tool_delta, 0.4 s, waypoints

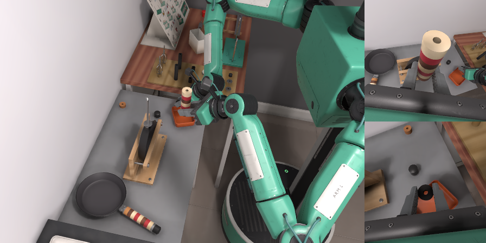R 52 1039 1048, -60 76 24, 38 0 93, 28. L 57 760 735, -68 57 46, 56 -1 83, 27. Base. Camera 1145, 5 74 67, 100 -6 0

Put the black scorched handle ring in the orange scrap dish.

R470512534496500505472 L500500500500500500490 B500500500
